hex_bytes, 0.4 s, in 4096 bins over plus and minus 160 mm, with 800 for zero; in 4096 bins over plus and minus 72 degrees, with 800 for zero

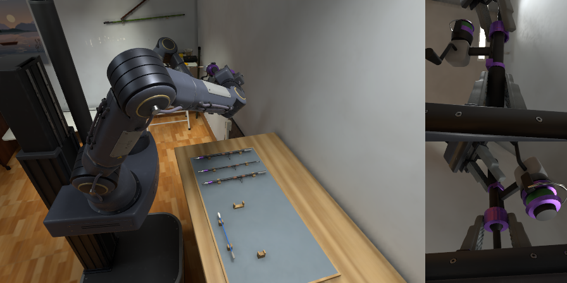R 66 301 824, 6 0 100, -58 -82 4, 34. L 34 330 911, 29 -84 -46, 94 16 29, 23. Base. Camera 636, 1 59 81, 100 -1 0

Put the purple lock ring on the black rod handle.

8078068108828148E8C857FD80480A85780786AFFD800800800
